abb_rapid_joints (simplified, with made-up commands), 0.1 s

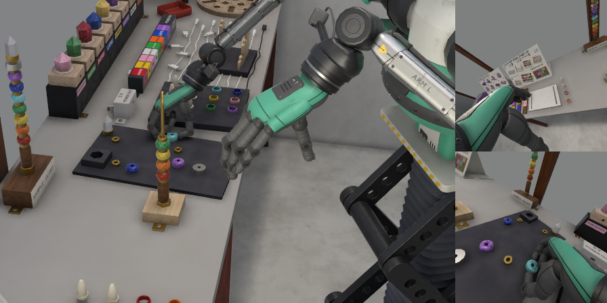R joints 53 80 -86 93 97 -13 10, 461 -388 809, 2 34 -94, 100 -6 0, 15, tips 17 26 107, 17 68 108, 6 43 74, -10 40 66, -22 39 60. L joints 88 74 -58 127 76 -89 49, 432 250 1174, 0 0 -100, -100 0 0, 96, tips 15 12 123, 21 -106 124, 4 -106 125, -13 -107 122, -28 -104 102. Torso joints 311. Base. Camera 712 1075 1751, -21 -81 -55, -97 23 4
T_ROB_R: MoveAbsJ [53.0,80.1,-86.2,92.5,96.9,-13.4,10.5], v10, fine, tool0;
T_ROB_R: g_MoveTo 14.8;
T_ROB_R: Set_thumb [17.3,25.7,106.9];
T_ROB_R: Set_index [17.1,67.8,108.2];
T_ROB_R: Set_middle [6.1,43.4,74.3];
T_ROB_R: Set_ring [-9.8,40.1,65.6];
T_ROB_R: Set_little [-21.6,39.2,59.7];
T_ROB_L: MoveAbsJ [88.1,74.2,-58.0,126.6,76.1,-89.0,49.4], v10, fine, tool0;
T_ROB_L: g_MoveTo 96.0;
T_ROB_L: Set_thumb [15.1,12.0,123.1];
T_ROB_L: Set_index [21.1,-105.7,124.2];
T_ROB_L: Set_middle [4.0,-106.3,125.3];
T_ROB_L: Set_ring [-12.5,-106.8,121.6];
T_ROB_L: Set_little [-28.1,-104.4,102.2];
Set_torso [310.8];
Set_base [0.0,0.0,0.0];

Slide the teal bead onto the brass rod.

T_ROB_R: MoveAbsJ [55.8,79.5,-90.0,91.7,98.5,-12.4,9.2], v200, fine, tool0;
T_ROB_R: g_MoveTo 11.6;
T_ROB_R: Set_thumb [17.3,26.1,106.8];
T_ROB_R: Set_index [18.1,61.7,108.2];
T_ROB_R: Set_middle [6.1,43.4,74.4];
T_ROB_R: Set_ring [-9.9,40.2,65.7];
T_ROB_R: Set_little [-20.9,39.5,59.3];
T_ROB_L: MoveAbsJ [88.0,74.3,-58.1,126.7,76.0,-88.9,49.5], v10, fine, tool0;
Set_torso [311.8];
